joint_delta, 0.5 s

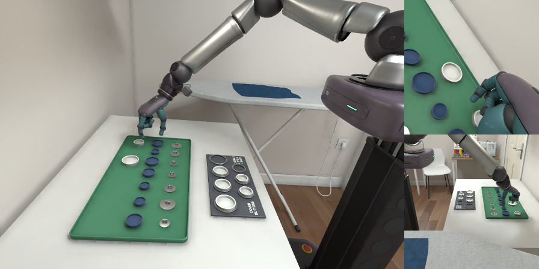R joints 42 77 33 68 8 24 -77, 655 -146 66, -1 2 -100, 84 54 0, 35, tips 15 12 124, 15 81 125, 7 43 74, -10 41 66, -21 39 60. Torso joints 782. Camera 492 576 433, -2 -90 -44, -100 -2 8

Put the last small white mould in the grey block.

R443583482298493592515500t500499500i500500500m500500500r500500500l500500500
